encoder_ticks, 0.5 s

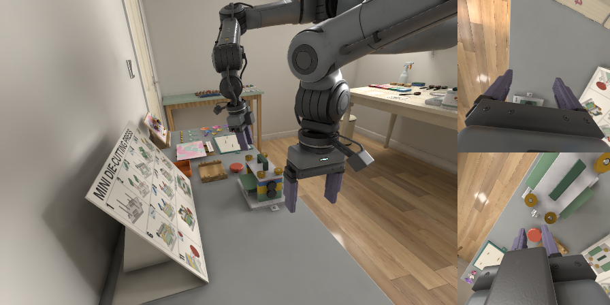R joints 89 21 -115 97 -68 8 26, 404 -99 139, -21 0 -98, 63 76 -13, 33. L joints 87 52 -112 119 -69 -13 65, 374 250 146, 0 0 -100, 100 0 0, 83. Torso joints 599. Base. Camera 606 572 439, -18 -89 -42, -97 23 -7
3058,2282,745,3148,1272,2135,2340,33,3036,2636,771,3398,1262,1898,2784,83,599,0,0,2048

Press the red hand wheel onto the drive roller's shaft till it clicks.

2979,2107,525,2665,1281,2514,1603,33,3035,2635,770,3397,1264,1897,2783,83,600,0,0,2048
